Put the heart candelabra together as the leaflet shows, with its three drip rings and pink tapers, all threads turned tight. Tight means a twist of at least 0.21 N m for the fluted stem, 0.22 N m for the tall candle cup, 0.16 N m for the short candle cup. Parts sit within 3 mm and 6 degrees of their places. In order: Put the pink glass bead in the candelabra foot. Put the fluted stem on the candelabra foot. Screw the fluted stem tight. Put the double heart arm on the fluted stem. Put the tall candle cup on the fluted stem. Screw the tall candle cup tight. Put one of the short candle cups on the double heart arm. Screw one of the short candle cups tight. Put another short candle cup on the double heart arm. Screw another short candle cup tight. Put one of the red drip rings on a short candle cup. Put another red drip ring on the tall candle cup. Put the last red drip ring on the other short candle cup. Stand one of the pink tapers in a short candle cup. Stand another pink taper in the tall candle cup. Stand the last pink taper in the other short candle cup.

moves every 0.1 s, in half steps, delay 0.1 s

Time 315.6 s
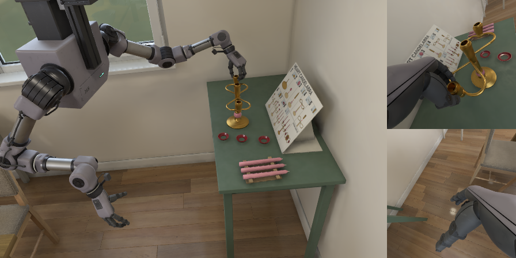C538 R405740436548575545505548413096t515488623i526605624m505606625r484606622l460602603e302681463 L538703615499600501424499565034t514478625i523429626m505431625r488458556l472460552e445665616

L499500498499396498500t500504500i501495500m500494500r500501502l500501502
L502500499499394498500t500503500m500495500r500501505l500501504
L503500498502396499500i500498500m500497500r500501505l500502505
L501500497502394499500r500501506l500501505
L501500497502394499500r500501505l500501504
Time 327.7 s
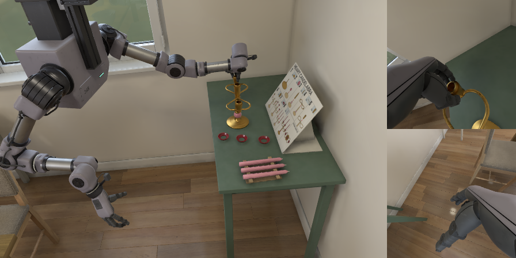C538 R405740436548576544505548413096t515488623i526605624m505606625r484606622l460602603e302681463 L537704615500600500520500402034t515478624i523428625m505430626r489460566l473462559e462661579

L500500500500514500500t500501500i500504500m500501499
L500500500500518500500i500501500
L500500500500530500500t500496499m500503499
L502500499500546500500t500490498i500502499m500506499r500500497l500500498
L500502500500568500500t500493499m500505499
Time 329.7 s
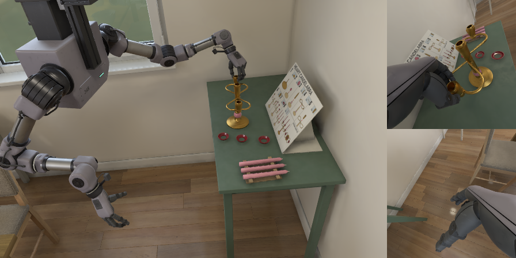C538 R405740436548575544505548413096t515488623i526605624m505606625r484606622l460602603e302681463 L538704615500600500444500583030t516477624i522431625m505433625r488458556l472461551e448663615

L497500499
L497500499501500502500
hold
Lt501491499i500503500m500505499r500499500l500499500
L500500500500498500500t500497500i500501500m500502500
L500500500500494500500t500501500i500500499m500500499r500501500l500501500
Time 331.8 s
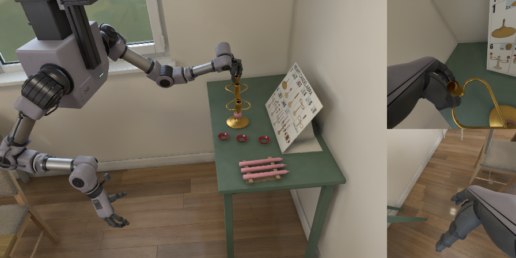C538 R405740436548576544505548413096t515488623i526605624m505606625r484606622l460602603e302681463 L537704615501600498455499410041t515481624i523425625m505425625r489460565l473463559e447678588

L501498497502402503500i500500501
L499498498504432502500
hold
L497500499501496502500
hold
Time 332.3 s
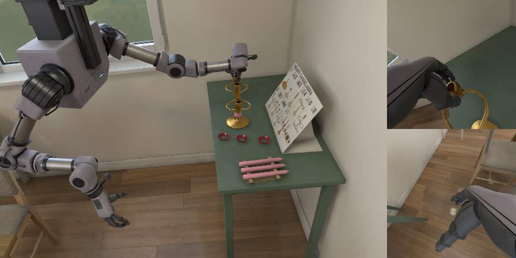C538 R405740436548575544505548413096t515488623i526605624m505606625r484606622l460602603e302681463 L538704615500600500522500402041t515481624i523425626m505425625r489460566l473463559e462661579

Lt500499500i500502500m500501500
L501500502500502500500t500496500i499506500m500505500
L500500500500504500500t500495500i499506500
L500500500500506500500i499507500m500505500
L500500500500508500500t500496500i500502499m500505500
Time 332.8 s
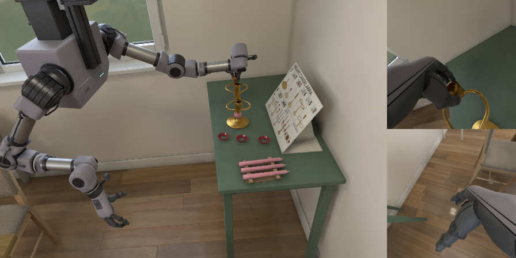C538 R405740436548576544505548413096t515488623i526605624m505606625r484606622l460602603e302681463 L537704615500600500521500402034t515478624i523430626m505429625r489460566l473463559e462661579

L500500500500512500500t499500500i500503499m500501500
L500502500500518500500t500495499i500505499m500501499r500500499
L500502500500530500500t500491498i499507499m500503499r500500497l500500498
L500500500500544500500m500503499
L500502500500564500500r500500497l500500497
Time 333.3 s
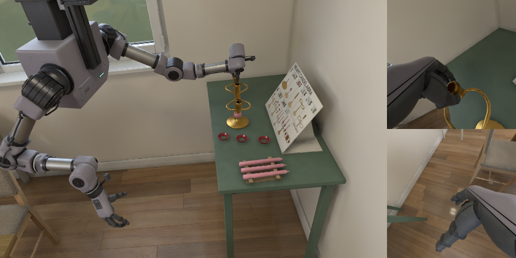C538 R405740436548576544505548413096t515488623i526605624m505606625r484606622l460602603e302681463 L538704615500600500505500400031t515477624i522431626m505431625r489460565l473463559e458666580

L500502500500582500500r500500497
L500500500500594500500m500503499r500500497l500500498
L500500500497596499500t501490498r500500497l500500498
L500500500497596499500t501489498i499507499m500504499r500499497l500500498
L500500500499598498500i499507498l500500498
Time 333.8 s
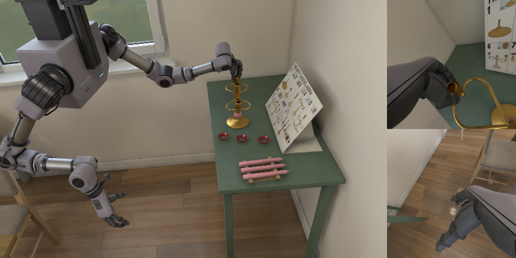C538 R405740436548576545505548413096t515488623i526605624m505606625r484606622l460602603e302681463 L538704615500600500436500423031t515477624i522431626m505431625r489460560l473463555e444680592

L500500500500596500500r500499498l500499498
L500500500498598501500r500499498l500499498
L500500500496596501500
L498500501496594501500
L500500500497596499500r500499499l500499499
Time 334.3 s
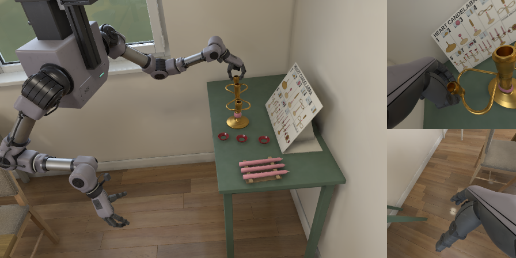C538 R405740436548575545505548413096t515488623i526605624m505606625r484606622l460602603e302681463 L538704615500600501400500503030t515477624i522432625m505432625r488458557l473462552e435677613

L500500500497596499500
L501500502498596501500
L501500502498594501500
L500500500498564501500
L499498498
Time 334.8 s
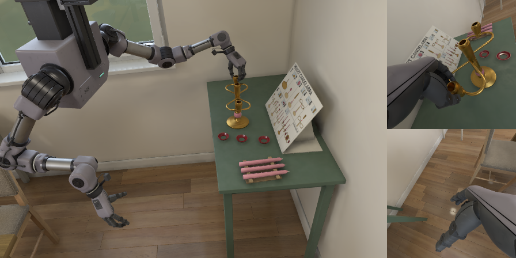C538 R405740436548575544505548413096t515488623i526605624m505606625r484606622l460602603e302681463 L538704615500600501438500579030t516477624i522431625m505432625r488457556l472461551e448663615

hold
L500500500500500500500t500492498i500506499m500502499l500499499
L500500500
Ll500499500
Lt500493499i500504499m500502499
L500500500500498500500t500497500i500502500m500501500
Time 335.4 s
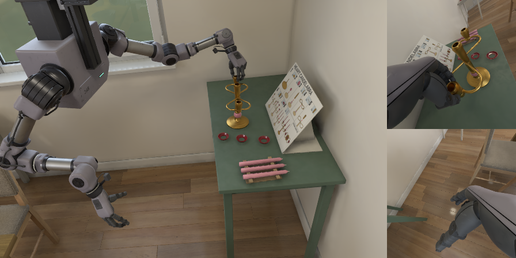C538 R405740436548576544505548413096t515488623i526605624m505606625r484606622l460602603e302681463 L538704615500600500448500586031t515477624i522432626m505432625r488457556l472460551e451660614

L500500500500496500500t500501500i500499500m500500501
L500500500500490500500m500499500
L500500500500480500500i500499500
L498500501501450502500t500501500i500499500m500498500
L498500501501418502500t500502500i500497500m500497500
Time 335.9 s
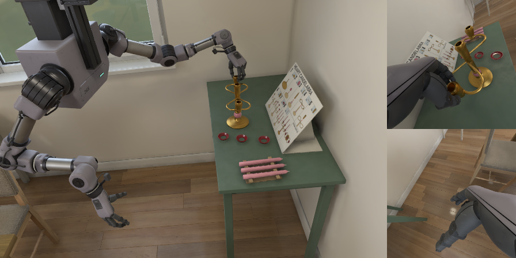C538 R405740436548576544505548413096t515488623i526605624m505606625r484606622l460602603e302681463 L538704615500600500438500578034t515479624i523430626m505431625r488457556l472460551e449663615

L499502498500400500500t500504500i500496500m500496500
L499502498499396498500t500502500i500497500
L501500497499398498500i500497500m500497500r500501502l500501502
L502500499501394497500r500502506l500501504
L502500499502394499500r500503507l500501504
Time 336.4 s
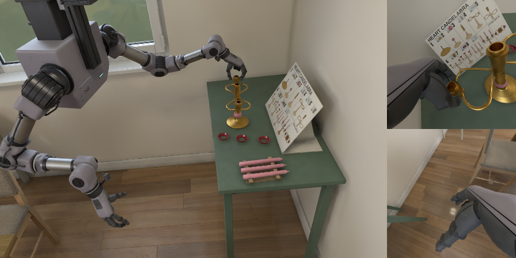C538 R405740436548576544505548413096t515488623i526605624m505606625r484606622l460602603e302681463 L537704615500600499400500498042t515482624i523425626m505426625r488458557l472460552e435676615

L502502499501394502500r500502506l500501504
L502500499501396502500i500501500r500500504l500501504
L502500499503396501500r500500503l500501503
L499500498502394503500l500501502
L501500497502394503500r500500501
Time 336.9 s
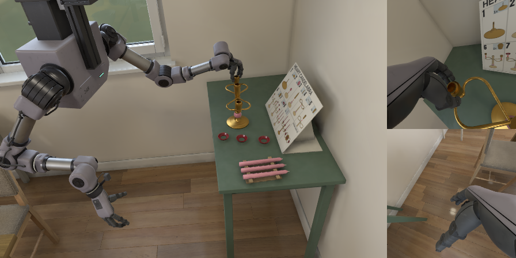C538 R405740436548576544505548413096t515488623i526605624m505606625r484606622l460602603e302681463 L537704615501600499446499416042t515482624i523425626m505425625r489460565l473462558e443680593

L501500497502398503500
L501500497501402502500
L499498498501428502500
L499496498502470503500
hold
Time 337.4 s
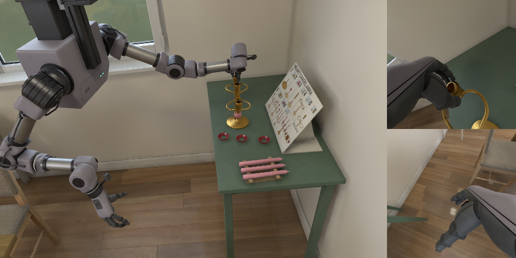C538 R405740436548575544505548413096t515488623i526605624m505606625r484606622l460602603e302681463 L538704615501600500521499402042t515482624i523425626m505425625r489460566l473462559e461662579

hold
L500502500500502500500t500499500i500502500m500501500
L502502499500504500500t500496500i499506500m500504500
L500502500500506500500t500495500i499506500m500505500
L500500500500510500500t500495500i499507500m500505500
